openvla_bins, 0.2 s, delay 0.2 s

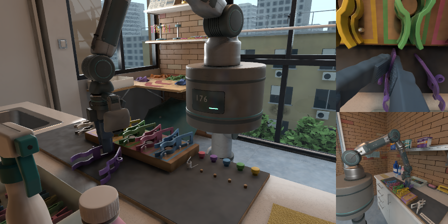R -192 113 717, 3 96 29, 59 22 -78, 4. Base. Camera 347, -3 -96 -28

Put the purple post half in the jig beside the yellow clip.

127 116 124 128 128 128 0 128 128 128
